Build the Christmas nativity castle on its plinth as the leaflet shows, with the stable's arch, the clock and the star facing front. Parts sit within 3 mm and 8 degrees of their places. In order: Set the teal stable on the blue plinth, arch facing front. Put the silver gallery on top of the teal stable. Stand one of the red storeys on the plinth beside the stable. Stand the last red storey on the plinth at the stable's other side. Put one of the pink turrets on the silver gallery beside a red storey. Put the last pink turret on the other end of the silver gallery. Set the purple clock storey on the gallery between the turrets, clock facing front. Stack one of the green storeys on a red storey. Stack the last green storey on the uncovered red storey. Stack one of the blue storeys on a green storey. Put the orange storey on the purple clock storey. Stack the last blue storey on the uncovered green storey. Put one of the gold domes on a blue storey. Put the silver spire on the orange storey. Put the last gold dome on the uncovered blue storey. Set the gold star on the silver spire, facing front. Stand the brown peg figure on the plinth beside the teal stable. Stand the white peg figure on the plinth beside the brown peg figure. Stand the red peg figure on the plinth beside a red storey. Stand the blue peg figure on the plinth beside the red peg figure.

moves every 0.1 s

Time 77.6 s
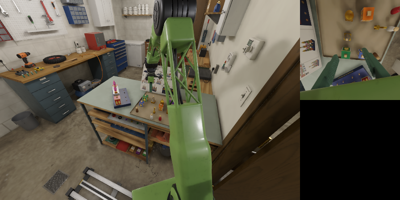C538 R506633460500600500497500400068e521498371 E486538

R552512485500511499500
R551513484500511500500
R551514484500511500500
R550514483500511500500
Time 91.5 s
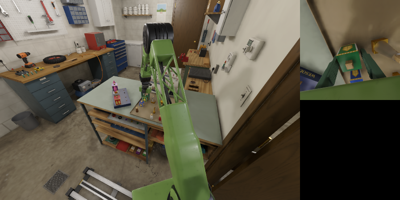C538 R489667470500600500593500463053e510519393 E486538

R500500500500500500460
R501500500500500500490
R500500500500500500490
R500495500500500500490
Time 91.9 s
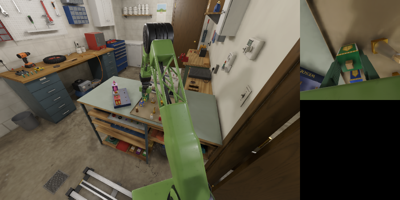C538 R490667470500600500593500463045e510519393 E486538

R500488500
R500480500
R500476500
R500480500
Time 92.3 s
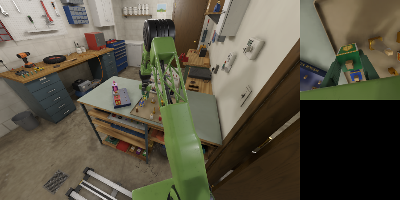C538 R490660470500600500593500463045e511516390 E486538

R500490500
hold
R500500500
hold
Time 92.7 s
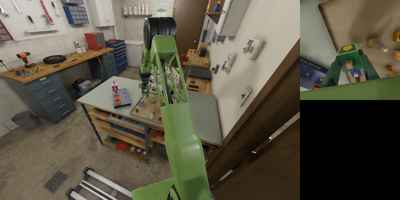C538 R490657470500600500593500463045e511514389 E486538

R496497499500499500500
R487493497500496500500
R476487493500493499500
R467481490500490499500
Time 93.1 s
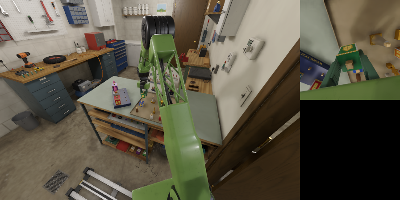C538 R484654468500600500595500468045e508513386 E486538

R460478488500487500500
R457476487500486501500
R456476487500487501500
R456476487499487500500
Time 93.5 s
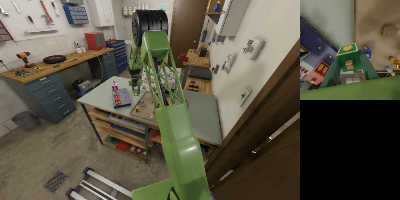C538 R466644463500600500599500487045e499509379 E486538

R456476488499486500500
R457475488500486500500
R457475487500487500500
R456476487500487500500
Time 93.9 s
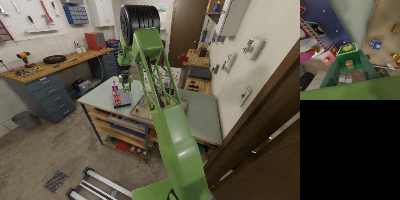C538 R450635458500600500600500506045e490506371 E486538

R456479488500486500500
R456483487500486501500
R461498488500488501500
R471518492500491500500
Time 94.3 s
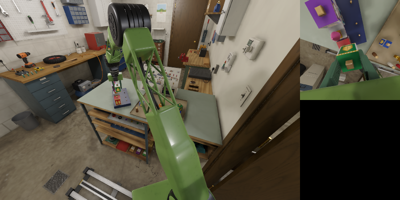C538 R429627452500600500596500528045e482506367 E486538

R482530496500495500500
R492527498
R499516499500499501500
R501507500
